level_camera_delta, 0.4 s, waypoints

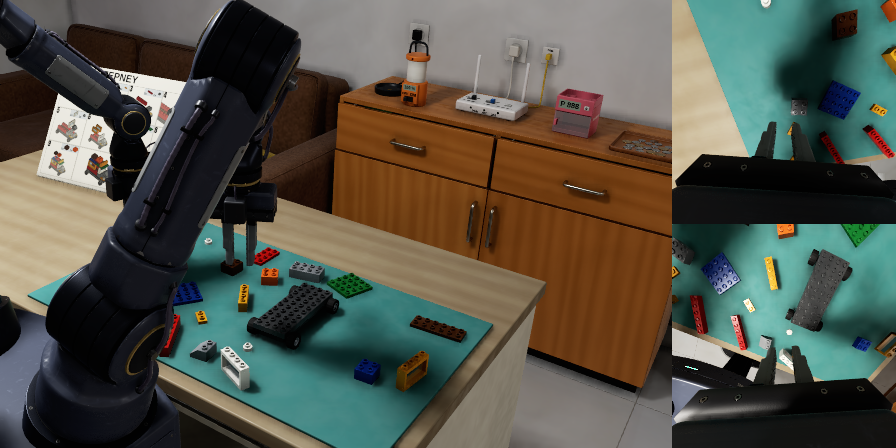R -128 548 1010, 0 100 -1, 100 0 -5, 21. L -349 616 1216, 0 100 0, 64 0 -77, 21. Base. Camera 719, 2 43 90, 100 -5 0

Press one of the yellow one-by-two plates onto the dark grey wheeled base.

R428609560501456500500 L498520503500503500500 B500500500
